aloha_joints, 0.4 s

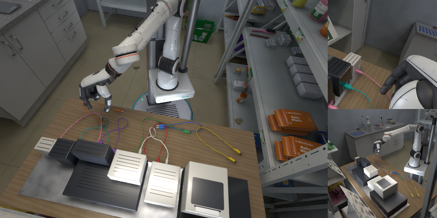R joints 42 -8 108 -55 66 75, 395 -432 198, 29 -14 -95, -41 -91 1, 36, tips 22 25 177, 21 103 178, 9 62 105, -14 57 94, -31 55 85. Torso joints 343. Base. Camera 866 -269 810, -54 18 -82, 23 97 5
[0.731, -0.148, 1.890, -0.962, 1.157, 1.313, 0.27, 0.022, 0.025, 0.177, 0.021, 0.103, 0.178, 0.009, 0.062, 0.105, -0.014, 0.057, 0.094, -0.031, 0.055, 0.085, 0.343, 0.000, 0.000, 0.000]

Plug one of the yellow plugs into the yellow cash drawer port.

[0.540, -0.265, 1.981, -0.995, 1.252, 1.356, 0.11, 0.022, 0.041, 0.177, 0.022, 0.090, 0.178, 0.009, 0.062, 0.105, -0.014, 0.057, 0.094, -0.030, 0.055, 0.084, 0.343, 0.000, 0.000, 0.000]
